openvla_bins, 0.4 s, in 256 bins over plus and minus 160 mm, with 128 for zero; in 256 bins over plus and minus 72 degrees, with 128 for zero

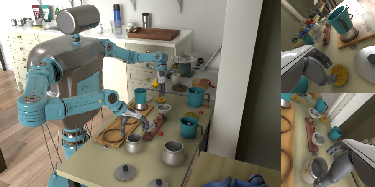R -30 169 1131, 2 90 43, 94 -16 30, 83, tips 15 -2 124, 24 95 125, 7 95 125. L 125 -3 1570, 2 90 43, -8 -43 90, 29, tips 15 -25 124, 23 -69 125, 6 -69 125. Base. Camera 740, -2 -90 -44

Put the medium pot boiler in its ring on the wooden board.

129 144 136 129 128 128 205 128 133 128 128 125 128 128 126 128 128 128 128 128 128 128 77 128 128 128 128 128 128 128 128 128 128 128 128
